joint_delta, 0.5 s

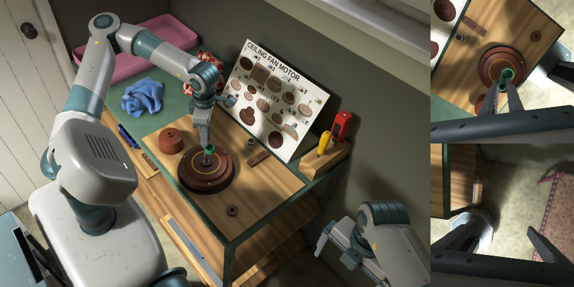R joints -30 125 36 127 -65 73 -127, 447 -336 245, 0 0 -100, 0 -100 0, 128. L joints 109 50 -102 127 -78 85 -153, 475 233 187, 0 0 -100, -74 -68 0, 19. Torso joints 661. Base. Camera 28 -390 1075, 40 51 -76, 79 -62 0

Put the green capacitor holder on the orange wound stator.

R500500500500499500500500 L440498457511414449516491 B500500500
